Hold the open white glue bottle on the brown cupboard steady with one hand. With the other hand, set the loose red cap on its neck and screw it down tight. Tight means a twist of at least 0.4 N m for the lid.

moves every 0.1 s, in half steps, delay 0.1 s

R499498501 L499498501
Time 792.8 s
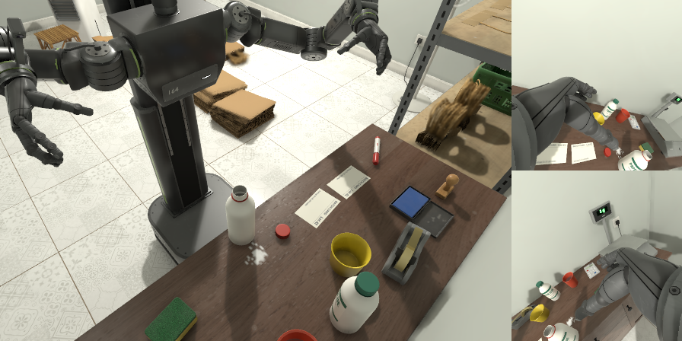C547 R423586347585551491484510402081t513490603i518589604m503590605r489590602l476588586e330590411 L560590421440536428423498563081t513510603i518411604m503411605r489410602l476412586e552628519

Rt500499500i500502500
Rt500493497i500508496m500505498r500502499
Rt499487493i500514492m500512493r500508496l500504497
Rt500483488i500519487m500517488r500515490l499509493
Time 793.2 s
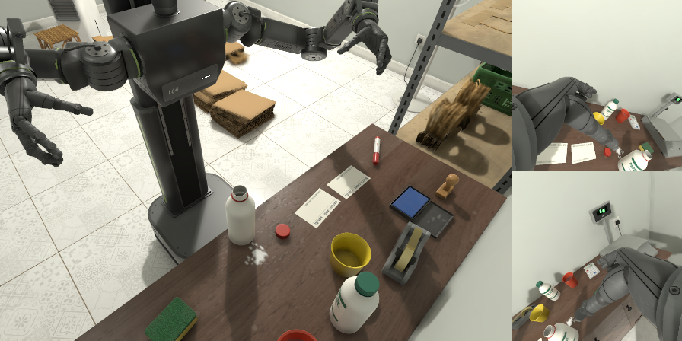C547 R423586347585552491484510402081t512489603i518589604m503590605r489590602l476588586e330590410 L560590421440536428423498563081t513510603i518411604m503411605r489410602l476412586e552628519

Rt499486489r500516489l498515486
Rt499491492i500510491m500510492l498513488
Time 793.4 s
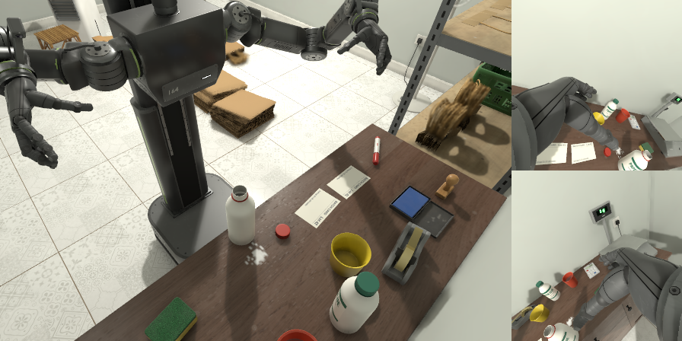C547 R423586347585552491484510402081t512478597i518601599m503600599r489597598l477590584e330590410 L560590421440536428423498563081t513510603i518411604m503411605r489410602l476412586e552628519

Rt501496496r500508494
Rt501498498i500502498
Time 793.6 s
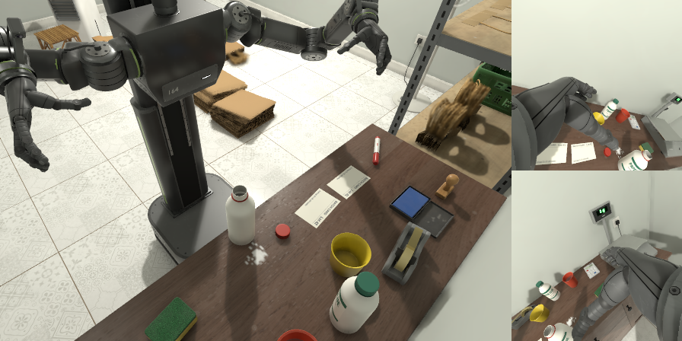C547 R423586347585552491484510402081t512471591i518608592m503607593r489607591l475599577e330590410 L560590421440536428423498563081t513510603i518411604m503411605r489410602l476412586e552628519

Rt501500500i500499500r500502498l499503496 Lr500501500
R503504503499498499500i500499500 L494504497501502496500
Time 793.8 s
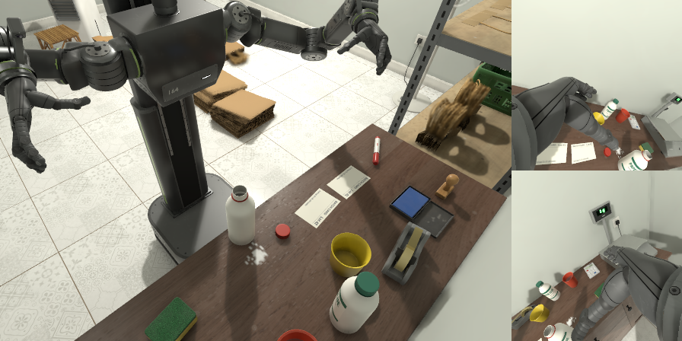C547 R423586347585552491484510402081t513469589i518610590m503610591r489610589l475601575e330590410 L560590421440536428423498563081t513510603i518411604m503411605r489410602l476412586e552628519

R511512502499494499500i500499501r500499501 L488510489502506491500
R525526499500486497500t500501501i500499501r500499501 L479520473508510483500t500497501i500502501m500501500r500501500l500501501
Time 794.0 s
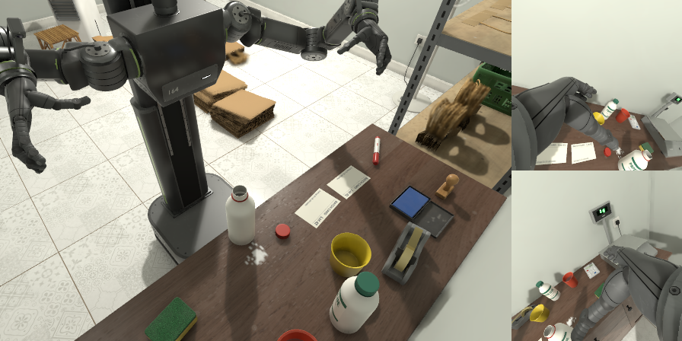C547 R424586347585551491484510402081t513469590i518609590m503610591r489611588l475602574e330590410 L560591421440536428423498563081t513510603i518411604m503411605r489411602l476412586e552628518

R541538497498478496500t500505503i500497502m500498501r500497502l500501498 L470528456512516475500t500490503i500505502m500503501r500502500l500502501
R551548495498472493500t500502501i500499500m500499500 L461536445516520468500t500498500i500501500m500501500
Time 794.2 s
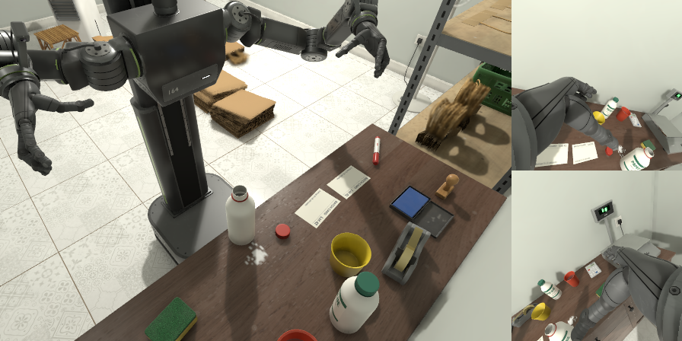C547 R425588348586551494487510401081t513470590i518609591m503610591r489610589l475602574e330591410 L559592419440540431424500566081t513510603i518411604m503411605r489411602l476412586e552628517

R555552494498470493500t500506504i500496502m500498501r500497503l500500499 L456540438518522465500t500489502i500506501m500505500r500503500l500502501
R555554494498470493500t500500501i500499502m500498502r500498502 L454540438520522464500t500502500i500500499m500501500r500502500l500499500e512484443
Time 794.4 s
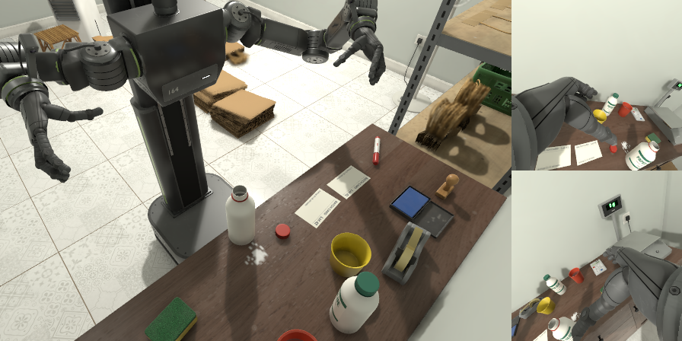C547 R430592347587549500495509401081t513472592i518607592m503609592r489608590l475601575e331592407 L556596414440548436428504570078t513504605i518415606m503412606r490413602l476414587e553628512

R556552495497472494500t500503502i500499501m500500501r500497502l500500501 L454540438518522465500t500498501r500502500l500502501e514470450
R556554495497472494500t500511506i500495503m500497502 L455540440517522464500t500494501i500499500m500501500e512466451
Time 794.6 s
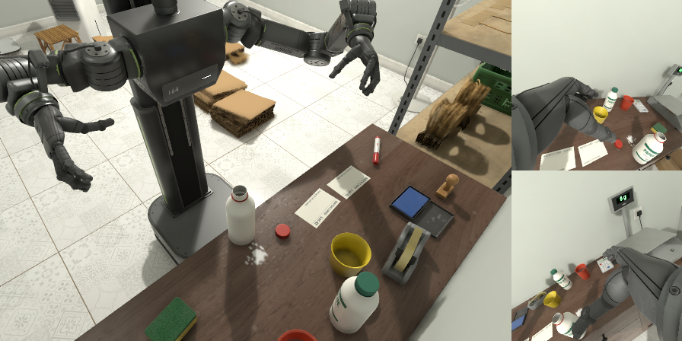C547 R434595347587548506502509400081t513474593i518606592m503609592r489607591l476601575e332593403 L553599410441556441432506574073t513502605i518419607m503414605r490414602l476415587e554627507

R558552496498470493500t500501501i500497502m500496503r500498501 L455542440517522464500t500501500i500496499m500499500r500502500e511466450
R558554496498470493500t500499501i500497503m500495504r500498502l500499501 L455542440517522464500t500492501i500499500m500502500r500502500e508468442
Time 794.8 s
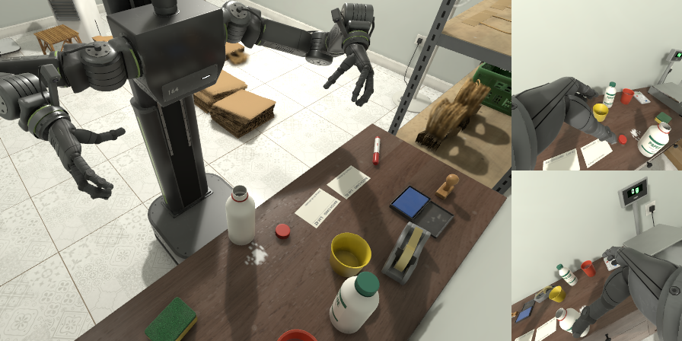C547 R440601346587546515513508401081t513477595i518605594m503608593r489605592l476600576e334593398 L548604403445567451440509580073t513502606i517419607m503414606r490415602l477417589e555624503

R556554495498470493500t500497498i500501500m500500501r500497503l501498502 L454544438518522465500t500504499i500497499r500502500l500499500e506466440
R556556495497472494500t500510505i500494503m500497501 L454546438518522465500t500502499i500500499m500504500r500502500e503464438
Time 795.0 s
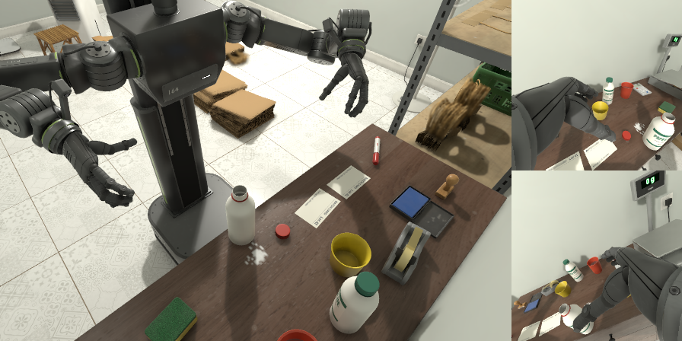C547 R445606346586544524523507403081t513478596i518603595m503604595r489604593l476600576e336595393 L544608398449575458447511584072t513501606i518417606m503414606r490416602l477419589e556622498

R558556496497472494500t500502501i500498502m500497502 L454548438517522464500t500504498i500500499m500504499r500502500e499468434
R558556496498472496500t500499500i500498502m500496503r500498501l500499501 L454552438517522464500t500501499i500499499m500504500r500502500l500501500e493476428
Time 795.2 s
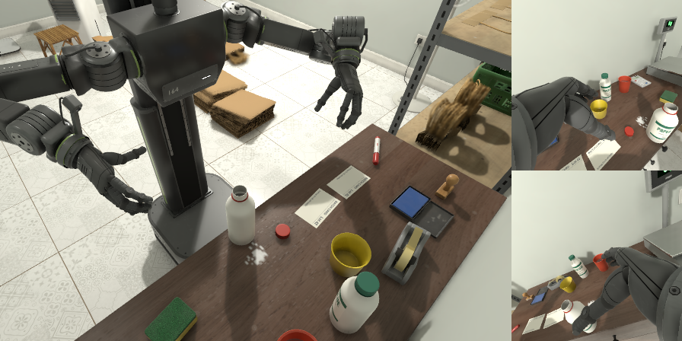C547 R449610346585543529530507405081t513477595i518603596m503604596r490603594l476599577e339597388 L541611394453581464452511587070t513500606i517418606m503416606r490417602l477418589e556618493

R559560498500470494500t500496498i500499501m500497503r500498501l500499501 L454558438517522464500t500499500m500503500r500502500l500501501e490472428
R558562499498470493500t500500501i500498501m500497502r500498501l500498502 L452566440518522465500t500499500i500497498m500502500r500502500e486474427
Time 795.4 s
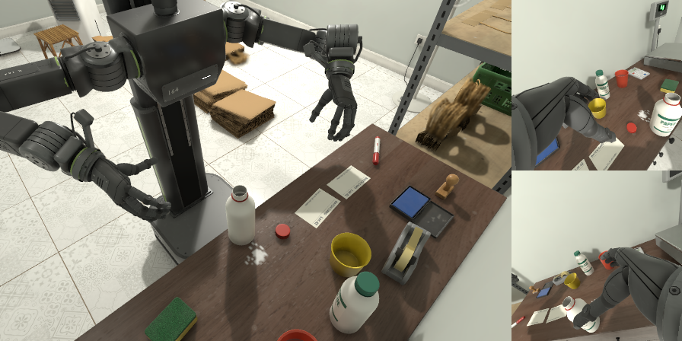C547 R456616345582542538540505408081t513480598i518600598m503601598r490602595l476598578e342599383 L537617387462589473461511591069t513502605i517421607m503419605r490418602l477418589e556616487

R557566501497472494500t500504502i500495502m500498500r500498502l500498502 L454574441518524465500t500496501i500494499m500501500r500502500l500501501
R554570501497474494500t500513505i500491504m500496501 L455586442518522465500t500484501i500501500m500504500
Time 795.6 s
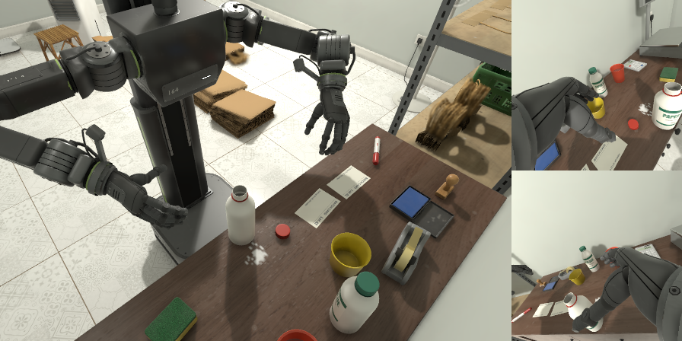C547 R461621345579540546548505413081t513479597i517599598m503600599r490600596l476597579e347601378 L533623382470594481469509594068t513501605i517421607m503420605r490420602l477419589e555614480

R551574504497474494500t500501501i500499501m500499502 L457600444516522465500t500499500i500498499m500501500
R543572507497478494500t500505502i500499501m500499501r500499500 L461602453513518471500t500503499i500500499
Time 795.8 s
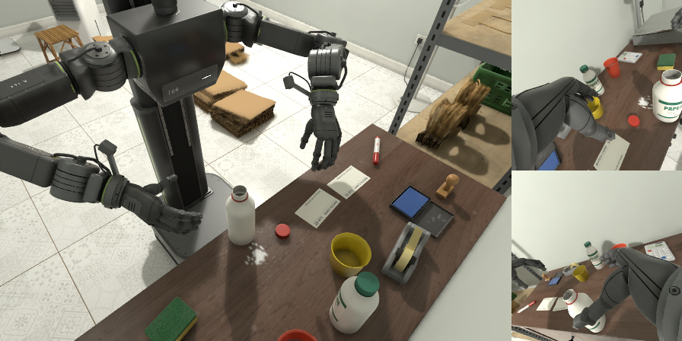C547 R465627345576539552556503417081t513483599i517595600m503598599r490599597l476596580e352603373 L529630377479597488476507597064t513497606i517418606m503421605r490421602l477420590e553613474

R532566513497484497500t500495498i500504499m500501501 L470598467509512478500i500500499
R522558515499490499500t500496498i500502499 L479588478505508486500i500502499
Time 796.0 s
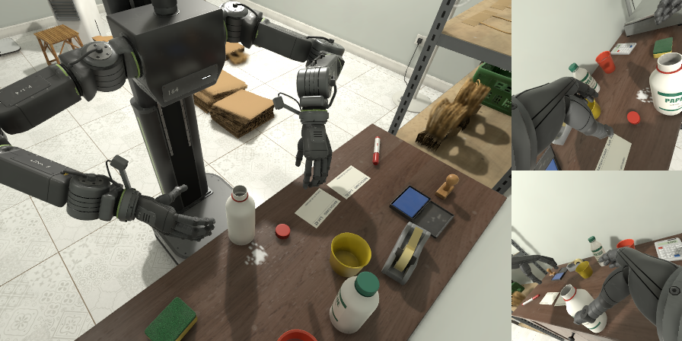C547 R470634345572538558562502421081t513485601i517595600m503598601r490599598l476596580e356607370 L526639372488599494483504598063t513496605i517419606m503422605r490421602l477420590e550615468

R516556515499492499500 L485586484505508488500t500497500i500501500m500501500
R515558514499494499500 L485590484505508488500t501481500i500507501m500505500e479530478
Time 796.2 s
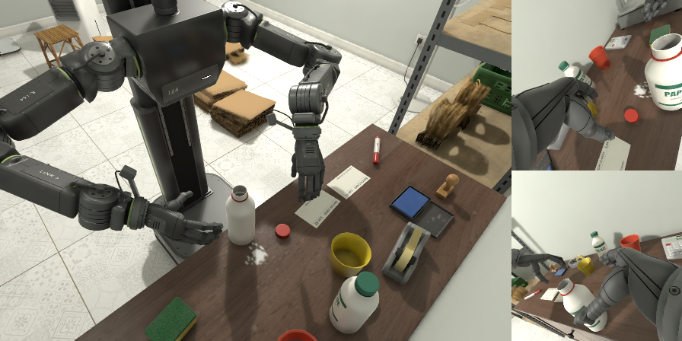C547 R472639346570538560565501424081t513483600i518597600m503598601r490598597l476596580e359611368 L524648369493600496486503599066t513499605i517420606m503422605r490421602l477420590e548618465

R510556512500494497500 L485584484504506490500t500501500i500501500m499500500
R507544510 L490564488502504491500m500499500
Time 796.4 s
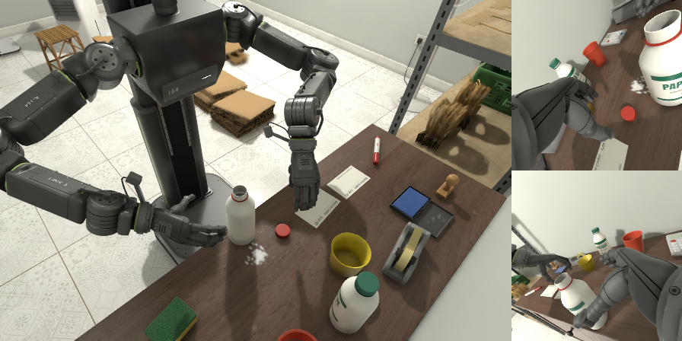C547 R473644348569538562566500425081t513481599i518597600m503598601r490598597l476596580e360617368 L523655368496600498488501599059t513494605i517422606m504423605r490421602l477420590e546621463

R503528508 L494538495m500497500
L497516500500502497500
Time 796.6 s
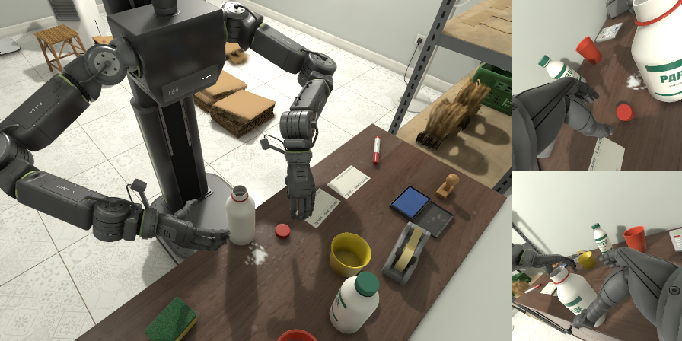C547 R474649348568537563568500426081t513481599i518597600m503598601r490598597l476596580e361623369 L522662366499600500490500599060t513495605i517423606m503423605r490421602l477420590e544623461

hold
hold
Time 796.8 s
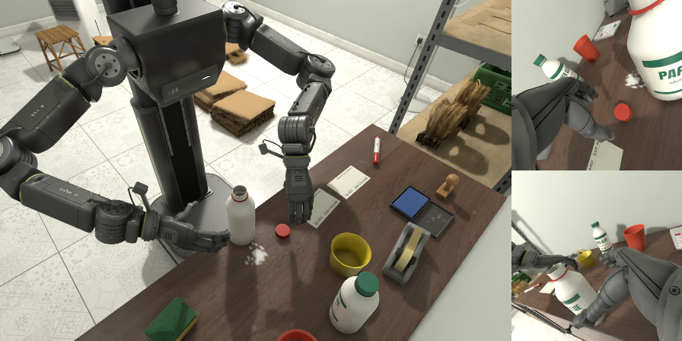C547 R474650348569537563568500426081t513481599i518597599m503598601r490598597l476596580e361625370 L522664366500600500490500600065t512499605i517422606m503422605r490421602l477420590e544624461

hold
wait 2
R502496504
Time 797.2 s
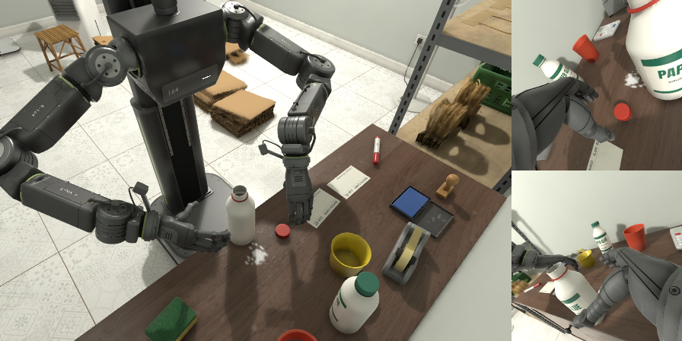C547 R474651348569537563568500426081t513481599i518597599m503598601r490598597l476596580e361625370 L522664366500600500491500600065t512500605i517422606m503422605r490421602l477420590e544624461

R502496507 L500496506
hold
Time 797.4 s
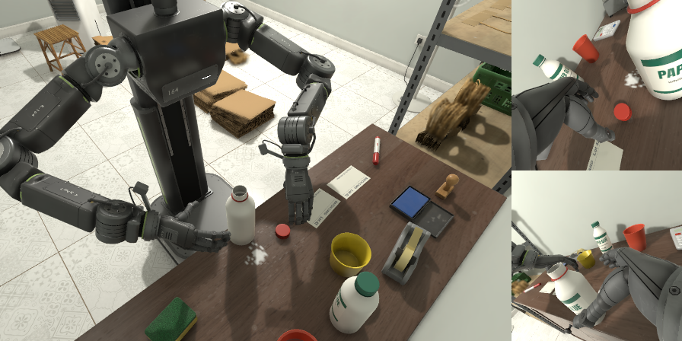C547 R474650349569537563568500426081t513481599i518597599m503598601r490598597l476596580e361625370 L522664366500600500491500600065t512500605i517422606m503422605r490421602l477420590e544624461

hold
hold
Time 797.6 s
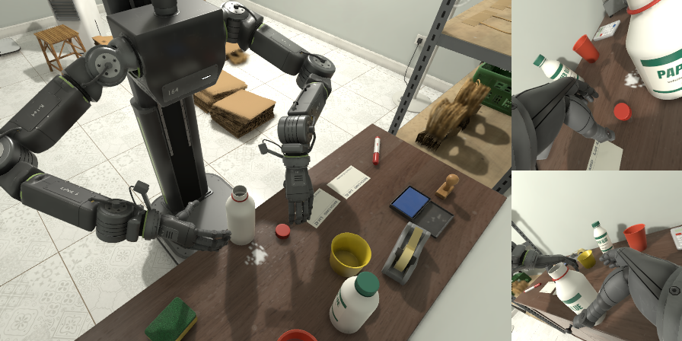C547 R474650349568537563568500426081t513481599i518597599m503598601r490598597l476596580e361625370 L522664366500600500491500600065t512500605i517422606m503422605r490421602l477420590e544624461

R513506507e513518498 L494512500i500499500r500501500
R527516514499498501500t500502501i500499501m500498501r500498501l500498501e524534498 L487528496t500495500i500502500m500502500r500502500l500501500
R549528532t500504502i500498501e537550499 L480554492t500499500i500501500m500501500
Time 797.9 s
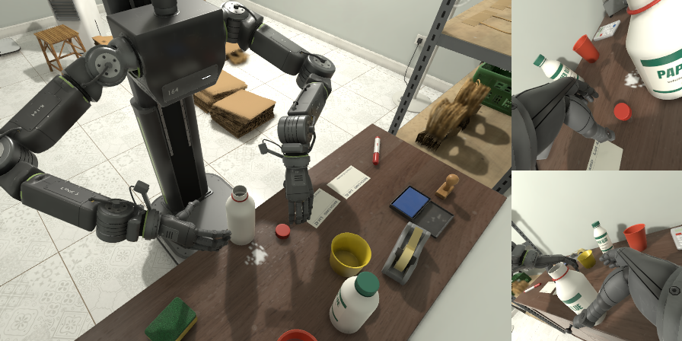C547 R474650349568537563568500426081t513481599i518597599m503598601r490598597l476596580e362625370 L522664366500600500491500600065t512500605i517422606m503422605r490421602l477420590e544624461

R563536550t500502501m500497501e545548495 L476572491t500494500i500503500m500502500r500502500l500501501
R569536561t500504502i500498501r500499501l500499501e546538491 L479578494500500500500t500500499i500501500
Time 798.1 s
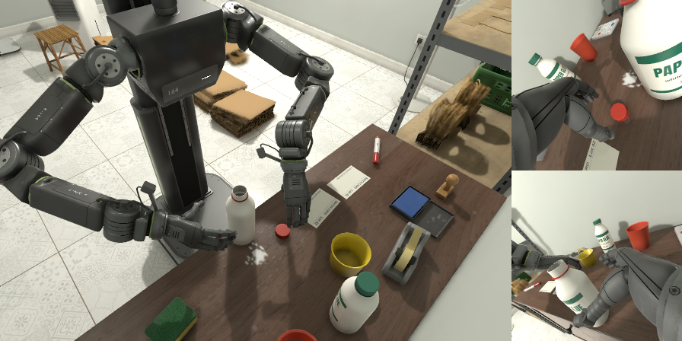C547 R478653351568538563568500427081t513483599i517596600m503597602r490597598l477594581e364629370 L520668365500600500491500600062t513497605i517423606m503423605r490422602l478423591e543626460

R562532560t500510503i500495502m500496501r500494504l500495504e543526488 L486572498t500494500i500503500m500502500r500505500l499503501
R547522546t500502502i500497503m500495503r500496502 L493552502t500499500i500501500m500502500r500502500
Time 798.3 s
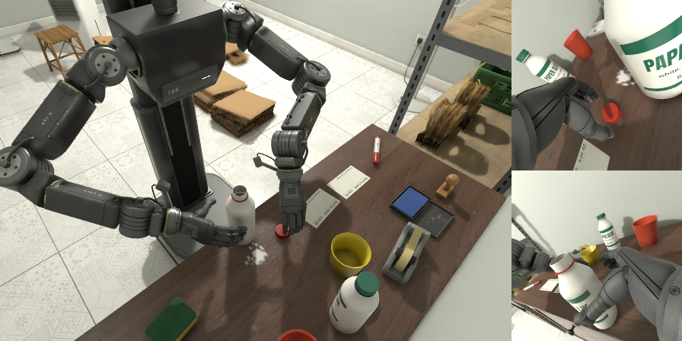C547 R484656356568538563568500427081t513484600i517595601m503595602r490596598l476594581e368633369 L518676364500600500491500600059t513495605i517424606m503424605r490423602l477423591e540629459

R531516534t500501501i500497502r500495503l500495503 L497534503t500495500i500504500m500505500r500505500l500507501
Rt500500501i500497502m500496502r500495501l500496502 L500516503t500496500i500504500m500505500r500505500
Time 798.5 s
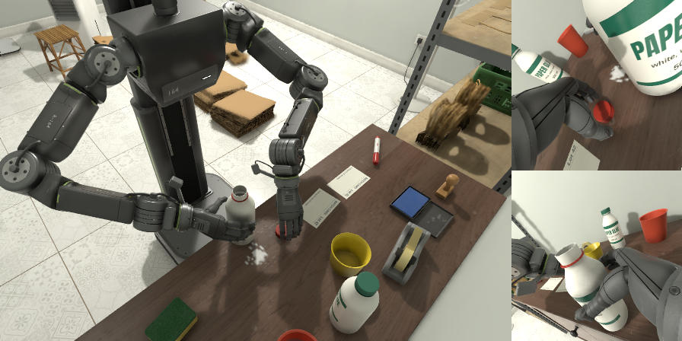C547 R489659360568538563568500427081t513490602i517592602m503593603r490593601l476590584e372635368 L517681364500600500491500600056t513493605i517425606m503425605r490426602l477425592e539632459

R507502510t500504502i500495503m500495501 Lt500496500i500504500m500505500
Rm500495501r500496500l500499501 Lt500496500i500504500m500505500r500505500l500503500
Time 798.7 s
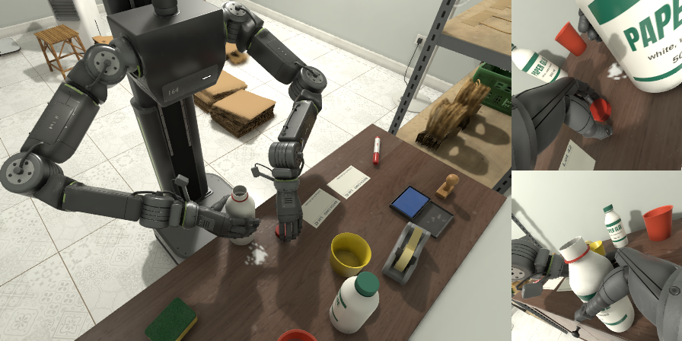C547 R491660362568538563568500427081t513488603i517591603m503590605r490590602l477587585e373635368 L517683364500600500491500600051t513491604i517428606m503428605r490429602l477430592e539633459

Rt500504501i501500500m500495500r500494500 Lt500496500i500504500m500505500r500505500l500503500
Rt500504501i500502499m500495500r500494500 Lt500496500i500505500m500505500r500505500l500503500
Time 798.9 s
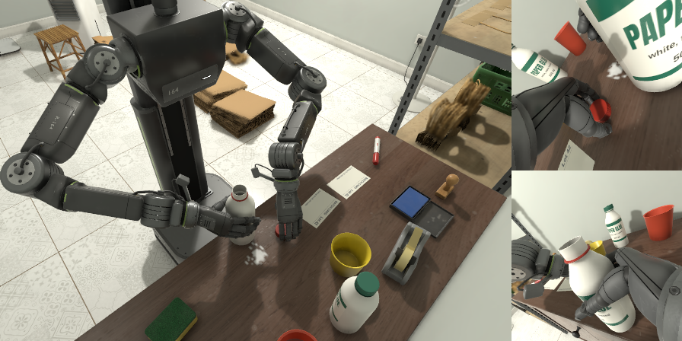C547 R491660362568538563568500427081t513491604i518588605m503587605r490587602l476586586e373635367 L517683364500600500491500600047t513489604i517430606m503431605r490431602l477431592e539633459

Rt500503501m500496500r500494500 Lt500496500i500505500m500505500r500505500l500503500
Rm500495500r500494500 Lt500496500i500505500m500505500r500505500l500503500
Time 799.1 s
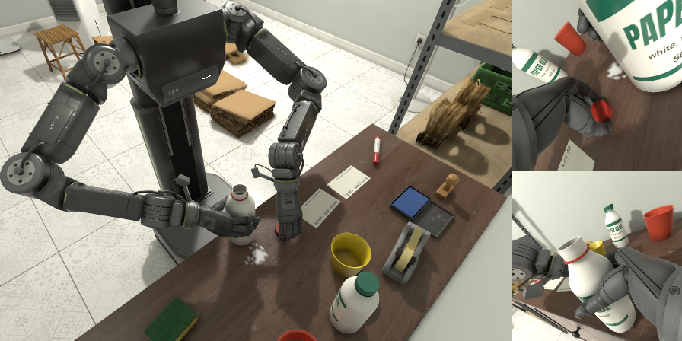C547 R491660362568538563568500427081t513492604i518588604m503584605r490583602l476587586e373635367 L517683364500600500491500600041t513487604i517432606m503434605r490435602l477433592e539633459

Rm500495500r500494500 Lt500496500i500506500m500505500r500505500l500503500
Rm500495500r500494500 Lt500501500i500506500m500501500r500505500l500503500
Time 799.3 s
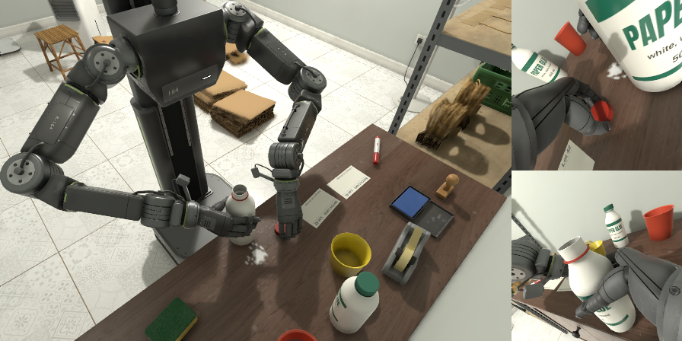C547 R491660362568538563568500427080t513492604i518589604m503582605r490580602l476586586e373635367 L517683364500600500491500600037t513485605i517435606m503436605r490437602l477435592e539633459

Rt500502501m500495500r500499500 Lt500491498i500505499m500502499l500505500
Rm500495500 Lt502477494i500509497m500505498
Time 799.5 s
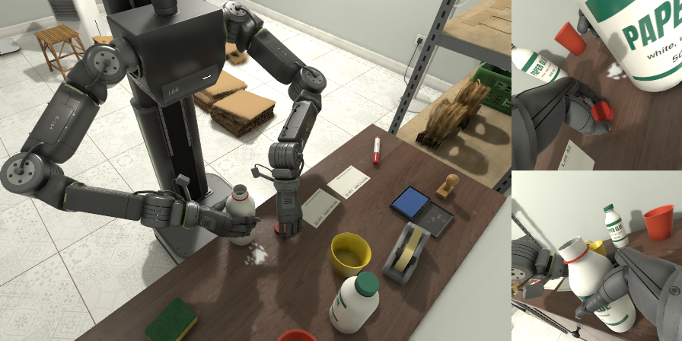C547 R491660362568538563568500427079t513492604i518589604m503578605r490578602l477586586e373635367 L517683364500600500491500600036t513486605i517437606m503438606r490441602l477437592e539633459

Rt500508502i500497501m500499500l500497502 L500496503500498500500t502474493i500510497m500506498
Rt500522504i500490503m500496500r500498501l500493504 L500482503500492500500t502478494
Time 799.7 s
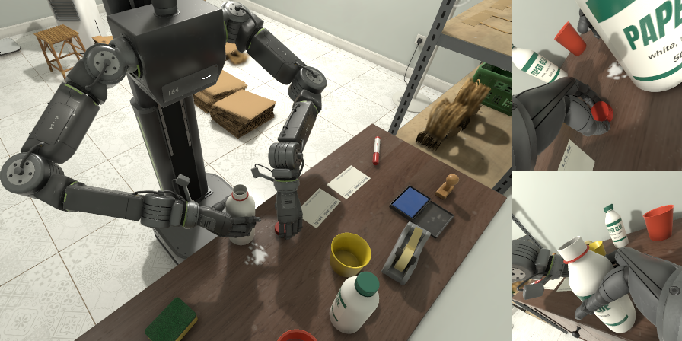C547 R491660362568538563568500427079t513491604i517588604m503577605r490578602l477586586e373635367 L517683364500600500491500600034t513485604i517438606m503438605r490442602l477439592e539633459

Rt501534502i500484503m500493499r500496501 L502462504500486500500i499514498m501509498r500501500l500501500
Rt500536501i500483503m500490499r500494500 L503430503500474500500
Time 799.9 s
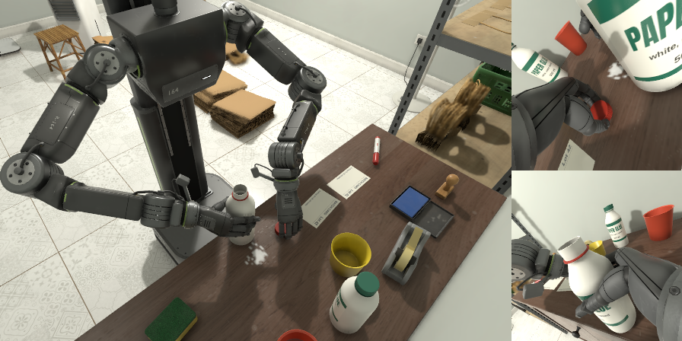C547 R491660362568538563568500427075t513494605i517586605m503577605r490578602l476584588e373635367 L517683364500600500489500599032t513482604i518437605m503437605r490442602l477441592e539633459

Rm500488498r500493500l500497501 L506402503500464500500i499514497e508460486
Rm500486499r500492500 L501384501500458500500t501477493i500515496m500510497e509436476
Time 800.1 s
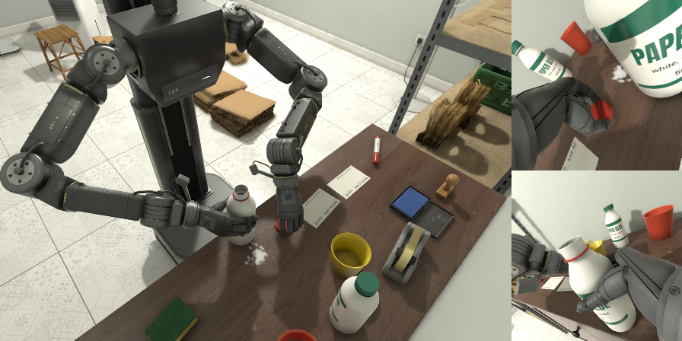C547 R491660362568538563568500427066t514500606i517581606m503577605r490578602l476580590e373635367 L517678364500600500483500599032t513482604i517437606m503437605r490443602l477441592e539632459

Rr500491500 L497378503500456500500t502474492i500517496e510408468
Rt498528500 L490376502500456500500t502471490i499518495m500511497e506388464
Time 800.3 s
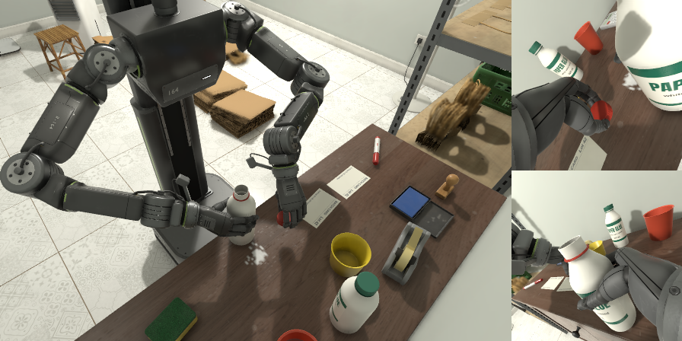C547 R491660362568538563568500427065t514501606i517581606m503577605r489578602l477578591e373635367 L518668364500600500471500596032t513482604i518437605m503437605r490443602l477441592e540627457

L486378501500454500500t503470489e496372461
Re503502500 L480380501500454500500e483362460
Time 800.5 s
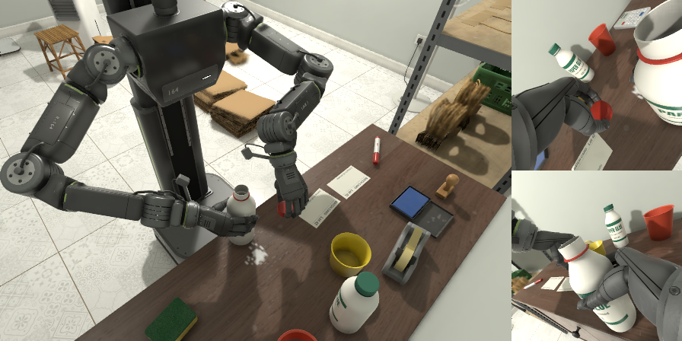C547 R491660362568538563568500427065t514501606i517580607m503576606r489577602l476578591e373635367 L517658364500600500458500591032t513482604i518437605m503438605r490443602l477441592e541618454

L473386500501454501500e467350462
L462402497501456501500e447350460
